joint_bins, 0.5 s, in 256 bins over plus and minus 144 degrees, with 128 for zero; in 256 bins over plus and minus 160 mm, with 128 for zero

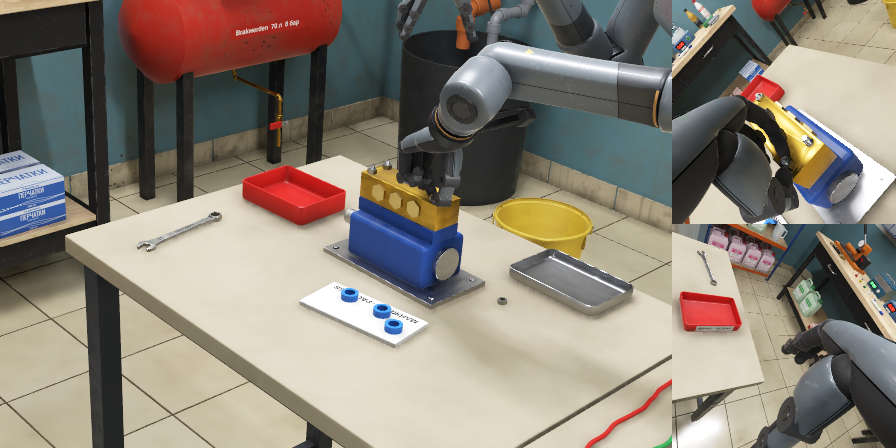R joints 10 10 -18 135 -2 -106 22, 480 -175 263, 0 0 -100, 100 0 0, 96, tips 17 -13 122, 29 106 123, 6 107 125, -18 107 121. L joints 13 71 -24 113 89 -56 -36, 504 279 142, -1 1 -100, -47 88 1, 3, tips 17 -32 108, 25 -60 109, 6 -44 75, -13 -40 67. Torso joints 738. Base. Camera 634 1745 787, 0 -90 -43, -100 -3 5

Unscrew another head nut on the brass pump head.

128 128 128 128 128 128 128 255 128 128 128 128 128 128 128 128 128 128 128 128 136 123 126 119 137 113 105 0 130 118 122 128 140 121 128 128 126 128 128 126 128 128 128 128
